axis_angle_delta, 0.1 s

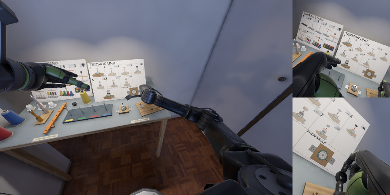R 635 -172 92, 43 -8 -90, 89 -15 43, 13, tips 18 28 106, 18 66 108, 6 45 63, -10 43 56, -22 42 51. L 464 103 349, 35 -66 -66, -87 -50 4, 96, tips 15 12 123, 21 -106 124, 4 -106 125, -13 -107 122, -28 -104 102. Camera 104 -27 522, 73 -24 -63, -31 -95 0

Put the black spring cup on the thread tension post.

right position: 1.1 2.2 1.6; rotation: -0.07 -0.71 0.70 9.3; gripper: 0.0; thumb: -0.1 0.2 -0.1; index: 0.1 -0.5 -0.2; middle: 0.0 0.0 0.0; ring: 0.0 0.0 0.0; little: 0.0 0.0 0.0
left position: 0.0 0.0 0.0; rotation: 0.27 -0.90 0.33 0.1
